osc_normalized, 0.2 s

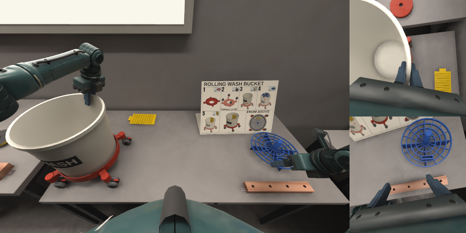R 361 -427 164, 41 1 -91, 1 -100 0, 94. L 589 379 288, -10 39 -92, 94 -28 -22, 11. Base. Head 0 42. Camera 113 0 629, 74 0 -67, 0 -100 0

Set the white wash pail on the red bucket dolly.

[0.000, 0.000, 0.000, 0.000, 0.000, 0.000, -0.71, 0.002, -0.001, -0.022, 0.000, 0.000, 0.000, 1.00, 0.000, 0.000, 0.000, 0.000, 0.000]
